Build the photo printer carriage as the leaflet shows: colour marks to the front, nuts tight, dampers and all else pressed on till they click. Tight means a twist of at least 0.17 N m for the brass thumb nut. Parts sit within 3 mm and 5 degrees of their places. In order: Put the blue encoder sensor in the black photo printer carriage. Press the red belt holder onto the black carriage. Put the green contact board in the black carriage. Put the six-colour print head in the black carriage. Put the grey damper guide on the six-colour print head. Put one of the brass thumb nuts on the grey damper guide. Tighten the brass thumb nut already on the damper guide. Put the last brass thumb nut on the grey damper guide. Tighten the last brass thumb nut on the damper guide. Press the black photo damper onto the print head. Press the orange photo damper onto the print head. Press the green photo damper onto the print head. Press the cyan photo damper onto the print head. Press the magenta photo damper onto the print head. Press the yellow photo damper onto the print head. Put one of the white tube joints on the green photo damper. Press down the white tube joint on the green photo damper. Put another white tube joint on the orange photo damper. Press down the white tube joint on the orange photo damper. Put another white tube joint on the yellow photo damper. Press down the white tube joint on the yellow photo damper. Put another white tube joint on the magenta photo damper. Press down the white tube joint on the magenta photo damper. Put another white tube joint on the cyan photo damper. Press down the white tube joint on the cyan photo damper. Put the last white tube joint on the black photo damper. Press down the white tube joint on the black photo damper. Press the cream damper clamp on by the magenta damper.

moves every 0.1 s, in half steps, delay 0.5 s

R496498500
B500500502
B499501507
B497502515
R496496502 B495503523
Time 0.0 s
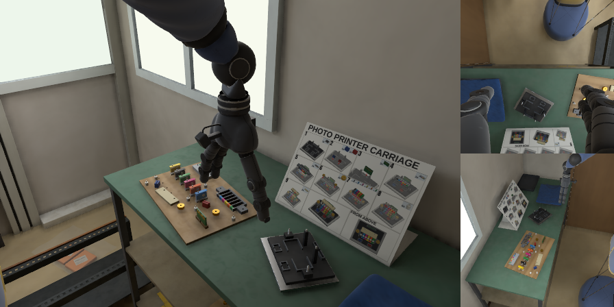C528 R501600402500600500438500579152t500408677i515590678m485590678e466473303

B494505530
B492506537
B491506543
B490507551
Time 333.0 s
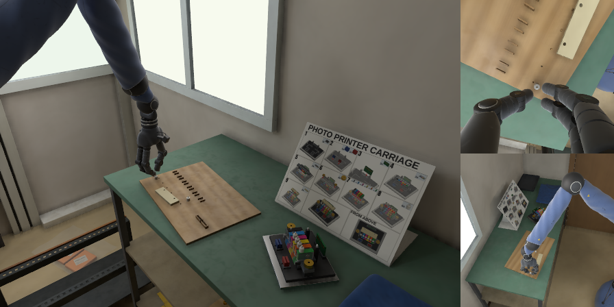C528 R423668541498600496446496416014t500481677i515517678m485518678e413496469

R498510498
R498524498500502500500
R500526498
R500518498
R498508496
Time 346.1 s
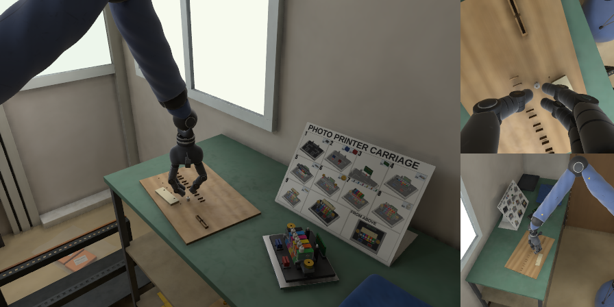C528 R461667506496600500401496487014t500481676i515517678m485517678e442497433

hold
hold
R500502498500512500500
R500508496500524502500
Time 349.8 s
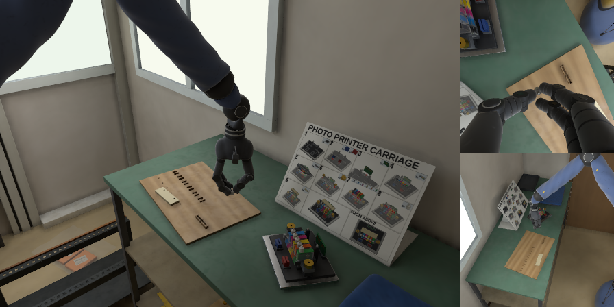C528 R503647476495600501400495502001t500487676i515513678m485508676e441487413

R574508446500498498500
R561514454
R547520463
R527528479
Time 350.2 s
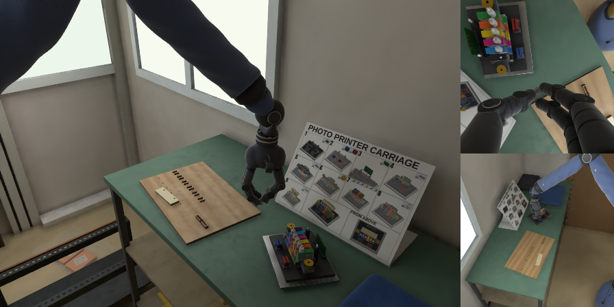C528 R524646460495600501400495501001t500487676i515513678m485508676e445490409

R508530492
R498518500i500494497
R498502500
hold
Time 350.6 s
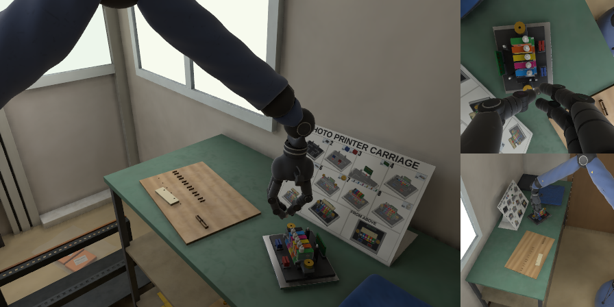C528 R540649449495600501400495499001t500487676i515513678m485508676e451497407

hold
hold
R498498500
R496498502
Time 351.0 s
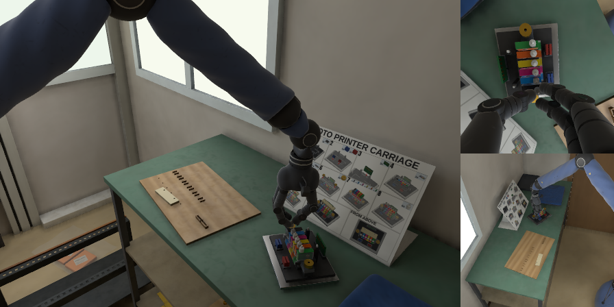C528 R543654447496600500400496499001t500487676i515513678m485508676e455502407

hold
hold
hold
R500502500496498508500
R502508502492498514500
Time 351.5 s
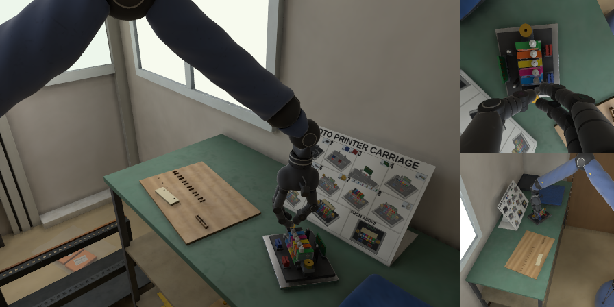C528 R543654447496600500400496499001t500487676i515513678m485508676e455502407

R502512502494500510500
R498508502
R496502498
R496502498500500500500t500502500i500495499m500500501
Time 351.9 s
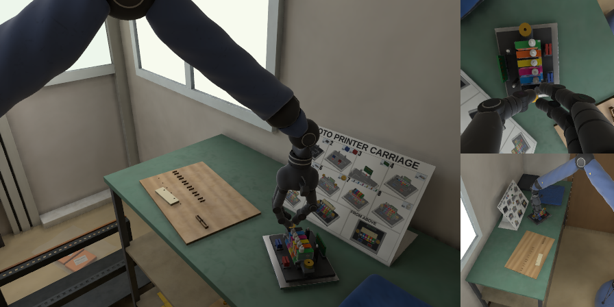C528 R542654447496600500400496499001t500487676i515513678m485508676e455502407

R498506500m500501501
R498508500
hold
Ri500494498m500499500
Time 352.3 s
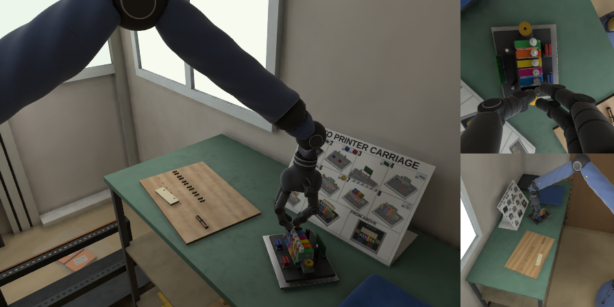C528 R543657448489599496401489499001t500487676i515513678m485508676e457506411

Rt500503499
Ri500493497m500499499
Ri500495498
R496500500t500501500i500498500m500501500
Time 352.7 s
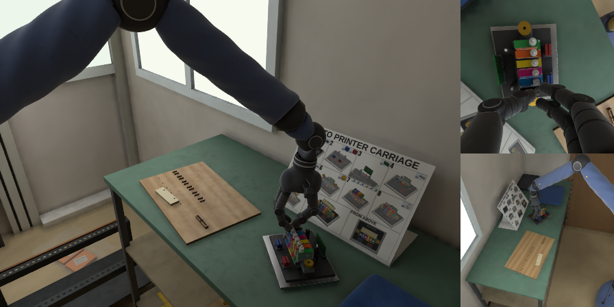C528 R543657448489599496401489499002t500486677i515513678m485508677e457507411

R496498500t500499500i500501500
Rt500497500i500502500m500503501
R498494500t500496500i500503500m500504501
R498486500t500495500i500505500m500505500
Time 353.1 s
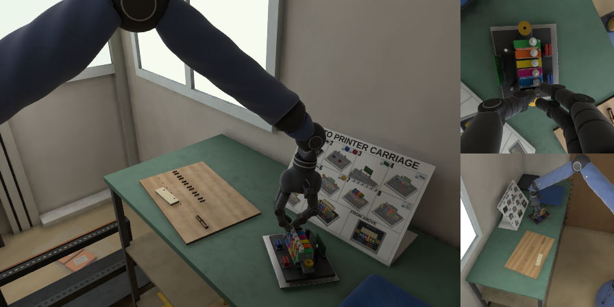C528 R543657448489599496401489499001t500487676i515513678m485507677e457507411

R498480500t500488500i500511500m500515501
R496474500t500482500i500518500m500521501
R498472500t500484500i500516500m500521501
R498480498m500513500
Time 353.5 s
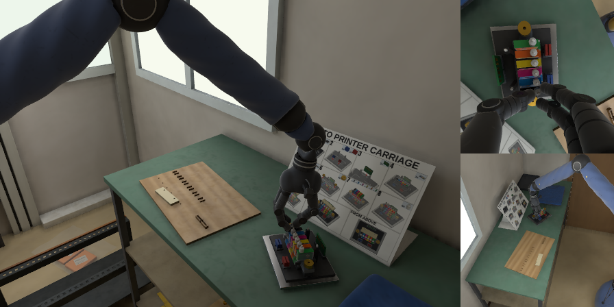C528 R543657448489599496401489499004t500485676i515514678m485509677e457507411

hold
hold
hold
R514494502502500494500
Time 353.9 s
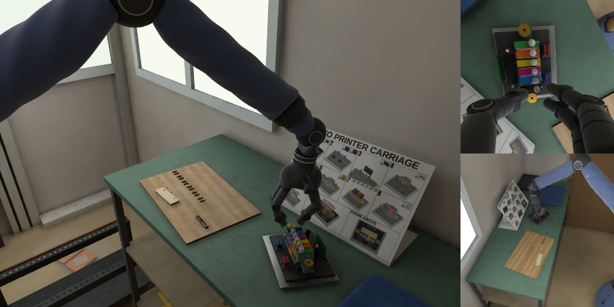C528 R543653448489599496401489499035t500470677i515528678m485526678e456505411

R528492507504500488500
R534492507504500486500
R530494507504500486500
R518500505
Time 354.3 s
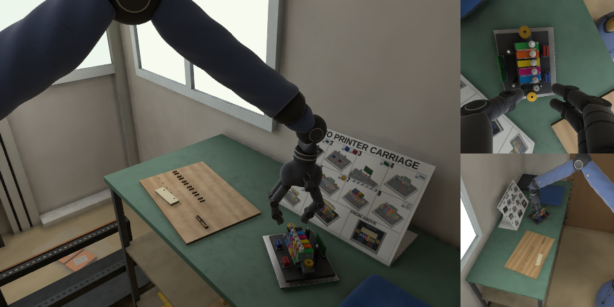C528 R543652448489599496401489499049t500463677i515535678m485535678e455504411

R504506500502500496500
R498508500
R496506500
R494510500
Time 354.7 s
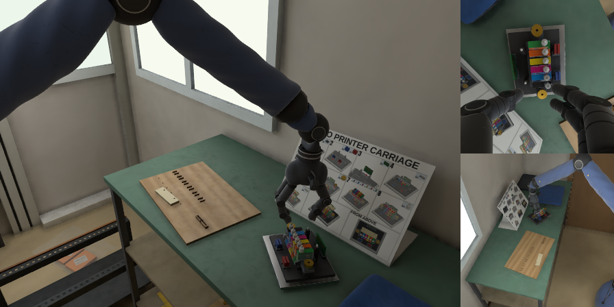C528 R549651449497600499400497499049t500463677i515535678m485535678e456504410

R494514500i500503501
hold
hold
R496500500i500504502
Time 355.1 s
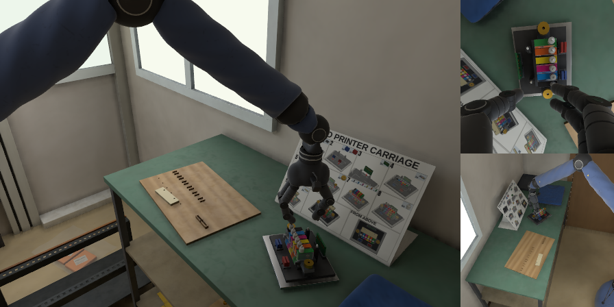C528 R551652450499600500400499499049t500463677i515534678m485535678e456505409

R494490498i500505502
R478484495500500500500i500505502
R464480491502500504500
R472482493i500499500
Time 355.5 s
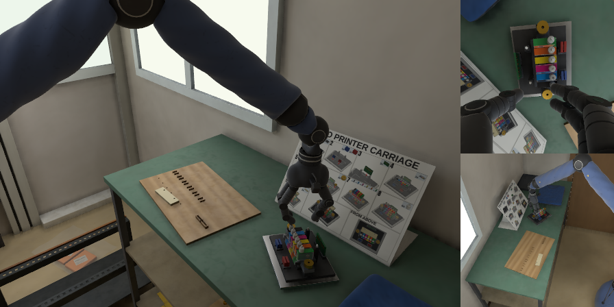C528 R551653450499600500400499499048t500463677i515533677m485535678e457506410

R488492496i500498499
hold
hold
R510498502
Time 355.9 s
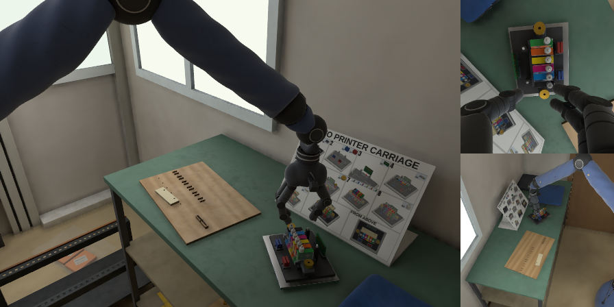C528 R548652449498600500400498499051t500463677i515538679m485535678e455504409

R520498503500500496500
R524500503498500496500
R522502503498500496500
R514506502
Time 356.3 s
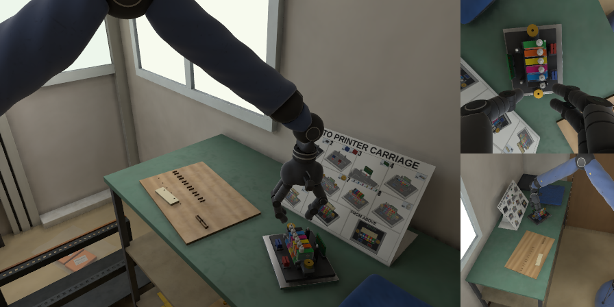C528 R546651448497600501400497499050t500463677i515536678m485535678e454501407

R502508500
R496506500
R494502500
R494506500
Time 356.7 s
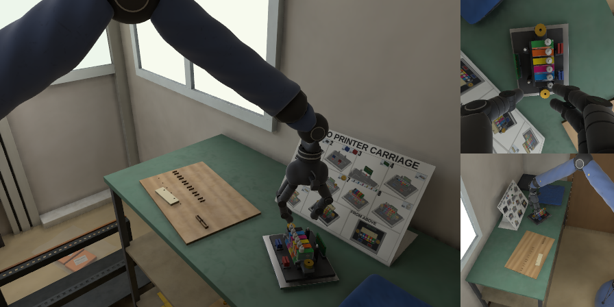C528 R550651449499600500400499499050t500463677i515536678m485535678e455503409

R494512500
hold
Ri500504502
Ri500505502
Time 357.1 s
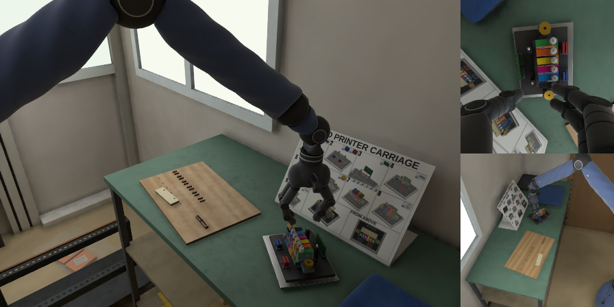C528 R551653449500600500400500499049t500463677i515535678m485535678e456505410

Ri500507503
R496504500
R496496500i500508503
R492490500i500509503
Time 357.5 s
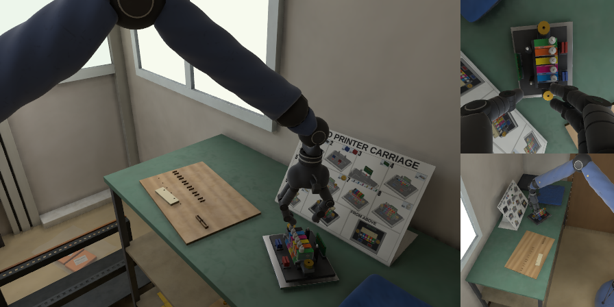C528 R551654449499600500400499499048t500463677i515532676m485535678e457506410

R476482495502500502500i500509502
R462478491502500504500
R470484493i500503500
R488492498500500502500i500497499
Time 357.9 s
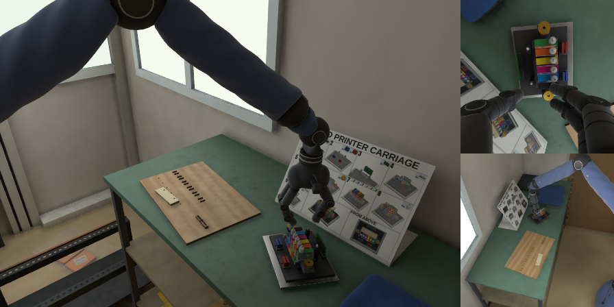C528 R551654449499600500400499499048t500463677i515532677m485535678e457506410

R498498500i500496499
R500500500
Ri500498499
hold
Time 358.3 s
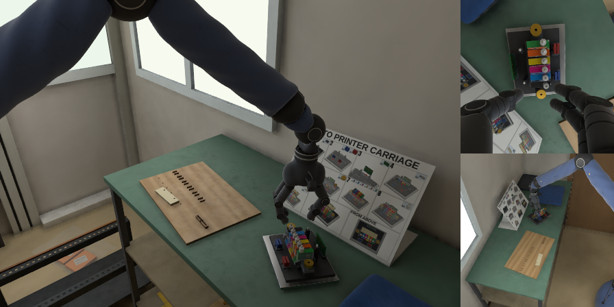C528 R546651448498600501400498499052t500463677i515540680m485535678e455502408

R496492498
hold
hold
hold
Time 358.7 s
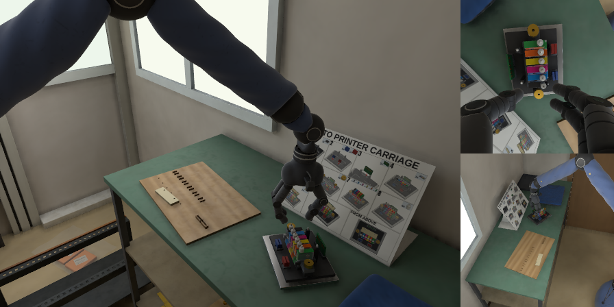C528 R546651448497600501400497499050t500463677i515537679m485535678e455502407

R518498505500500496500
R532500507498500494500
R524504507
R506508504500500498500
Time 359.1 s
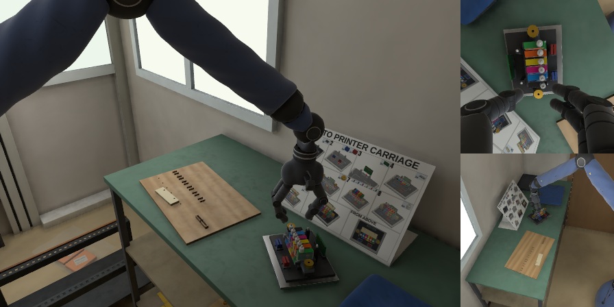C528 R546650448497600501400497499050t500463677i515535678m485535678e454501407

R498506500
R494502496
R494506498
R496512500
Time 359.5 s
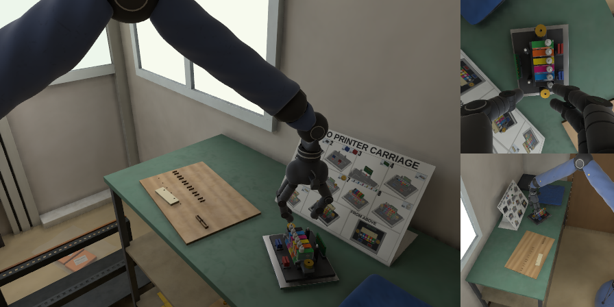C528 R550651449499600500400499499050t500463677i515535678m485535678e455503409

R498510500
hold
Ri500501501
hold
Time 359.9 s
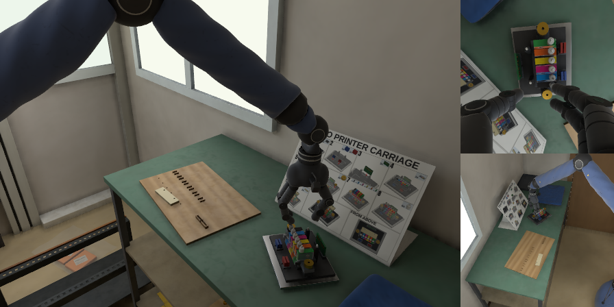C528 R550653449500600500400500499050t500463677i515535678m485535678e456504409

R498502500i500501502
R498494500
R494486500
R478480495502500502500
R466474491502500504500
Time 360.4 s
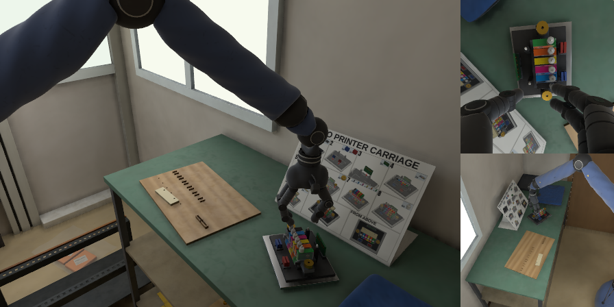C528 R550654449499600500400499499049t500463677i515535677m485535678e457505409

R474480493i500499499
R488492498
hold
hold
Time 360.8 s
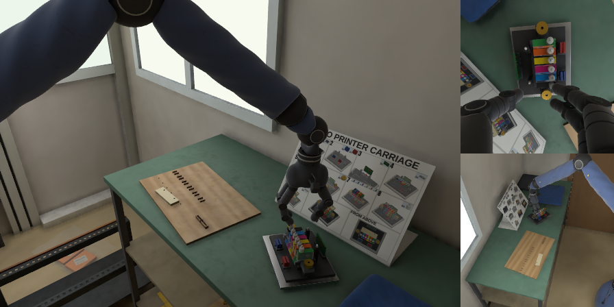C528 R550653449499600500400499499050t500463677i515536679m485535678e456505409

hold
hold
R482482505500502500500t500492500i500509500m500508500
R465472517500506500500t500483500i500517500m500517500e490490512
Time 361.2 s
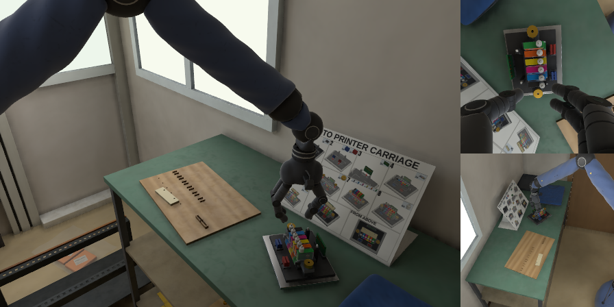C528 R545650448498600501400498499049t500463677i515535678m485535678e454501407

R445472530500512500500t500477500i500524500m500524500e484482512
R429480540500516500500t500474500i500526500m500526500
R413486550500520500500t500480500i500520500m500521500
R402490553500524500500
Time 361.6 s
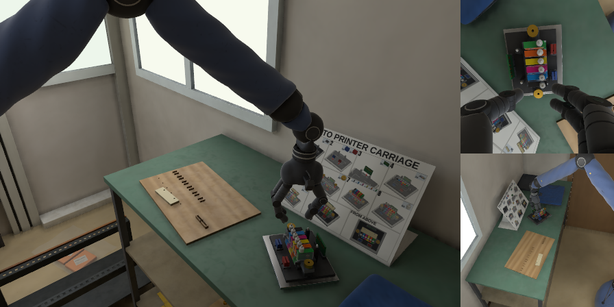C528 R545650448497600501400497499050t500463677i515535678m485535678e454501407

R394494557500526502500
R392496559500524502500
R394500559500524500500
R392504559500526500500
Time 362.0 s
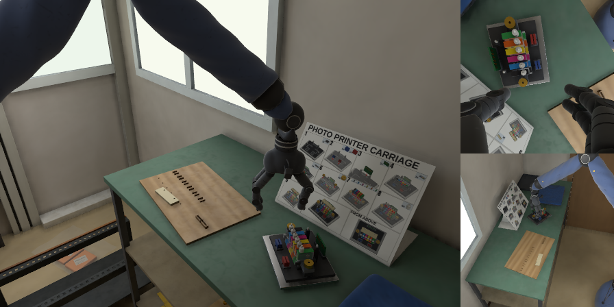C528 R532645456498600501400498509105t500435677i515563679m485563679e449494407

R392506561500526502500e502504516
R394506559500524502500e503508520
R394508559500524502500e507514520
R394512557502524502500e511520522
